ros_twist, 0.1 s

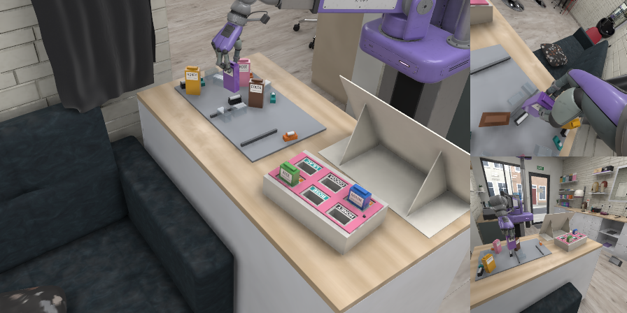R 655 -182 1052, -13 -4 -99, 97 21 -14, 21, tips 15 29 122, 24 64 123, 6 64 123, -8 28 65, -17 31 57. Base. Camera 1454 959 1869, -44 -61 -65, -82 58 1

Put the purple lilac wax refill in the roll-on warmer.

twist: {linear: {x: 0.024, y: 0.242, z: 0.009}, angular: {x: -0.04, y: -0.02, z: -0.09}}
gripper: {position: 0.006}
thumb: {thumb_x: 0.000, thumb_y: 0.000, thumb_z: 0.000}
index: {index_x: 0.000, index_y: 0.000, index_z: 0.000}
middle: {middle_x: 0.000, middle_y: 0.000, middle_z: 0.000}
ring: {ring_x: 0.000, ring_y: 0.000, ring_z: 0.000}
little: {little_x: 0.000, little_y: 0.000, little_z: 0.000}
cmd_vel: {linear: {x: 0.000, y: 0.000}, angular: {z: 0.00}}
